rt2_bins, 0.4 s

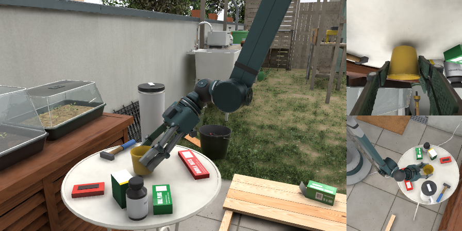R 9 -930 723, 58 -50 -64, 66 75 0, 74. Camera 711 -543 1118, -88 -36 -31, -38 93 0

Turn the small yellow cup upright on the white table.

0 128 128 125 128 128 128 144
